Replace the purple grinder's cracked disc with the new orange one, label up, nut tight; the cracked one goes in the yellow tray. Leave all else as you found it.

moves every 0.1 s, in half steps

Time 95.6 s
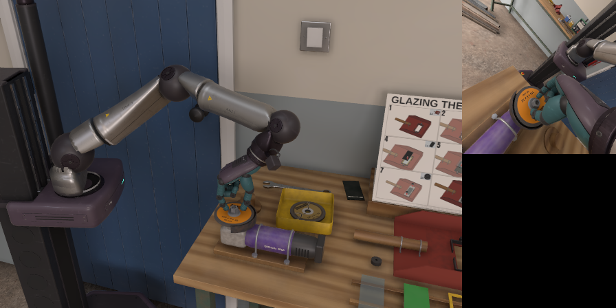C528 R503656469500600500400500502015t515525624i515567625m506544574r490540566l479540559e463596528

R494494501499432498500
R494494501499396498500
R496496500498374501500
R497498499498360501500
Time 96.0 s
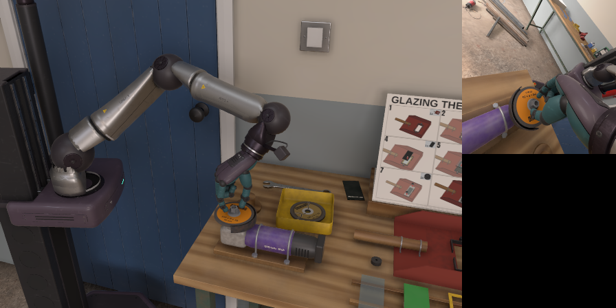C528 R502656469501600500410501456016t515525624i515568625m506544574r490540566l479540559e456590538

R497498499498354501500
R498498501498352501500
R498500501498354501500
R498500501498354501500
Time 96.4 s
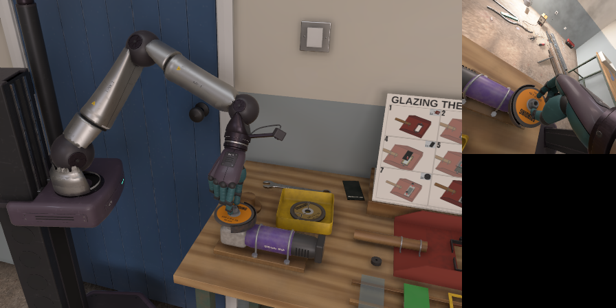C528 R502655469500600501472501404016t515525624i515568625m506544574r490540566l479540559e438575544

R498500501497356499500
R498502501499362498500
R498502501499370498500
R497500499499386498500
